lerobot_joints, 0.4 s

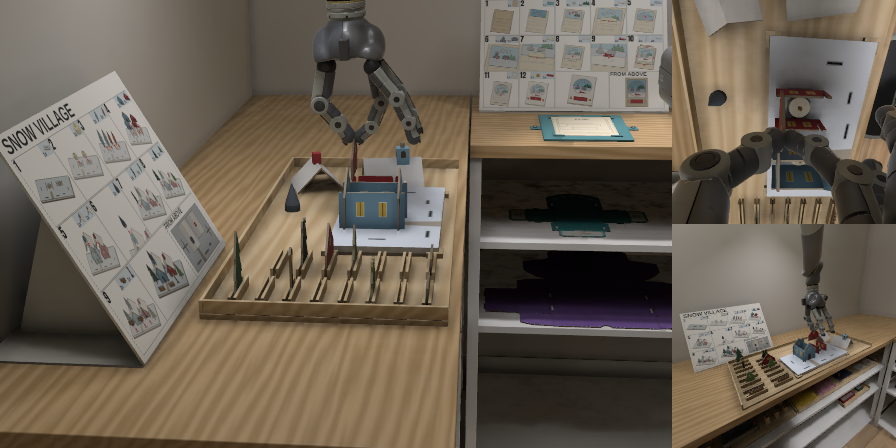R joints -23 51 -51 95 -117 -70 -21, 615 -130 143, -5 0 -100, -100 6 5, 0, tips 0 -11 175, 30 96 176, 0 8 178, -30 95 176. Torso joints 798. Base. Camera 525 1552 531, 7 -95 -31, -100 -7 -2
{"j1.pos": -22.6, "j2.pos": 50.9, "j3.pos": -51.3, "j4.pos": 95.2, "j5.pos": -116.9, "j6.pos": -69.7, "j7.pos": -21.4, "grip.pos": 0, "thumb_x.pos": 0.0, "thumb_y.pos": -10.8, "thumb_z.pos": 174.9, "index_x.pos": 30.3, "index_y.pos": 95.6, "index_z.pos": 176.3, "middle_x.pos": 0.0, "middle_y.pos": 8.2, "middle_z.pos": 177.7, "ring_x.pos": -30.3, "ring_y.pos": 94.8, "ring_z.pos": 176.2, "t1.pos": 798.3, "forward.pos": 0.0, "left.pos": 0.0, "turn_left.pos": 0.0}

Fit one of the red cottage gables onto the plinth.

{"j1.pos": -22.4, "j2.pos": 51.4, "j3.pos": -51.0, "j4.pos": 94.9, "j5.pos": -116.8, "j6.pos": -69.8, "j7.pos": -21.2, "grip.pos": 0, "thumb_x.pos": 0.0, "thumb_y.pos": 15.8, "thumb_z.pos": 159.9, "index_x.pos": 30.3, "index_y.pos": 95.3, "index_z.pos": 176.5, "middle_x.pos": 0.0, "middle_y.pos": -33.3, "middle_z.pos": 149.3, "ring_x.pos": -30.3, "ring_y.pos": 94.7, "ring_z.pos": 176.3, "t1.pos": 798.2, "forward.pos": 0.0, "left.pos": 0.0, "turn_left.pos": 0.0}
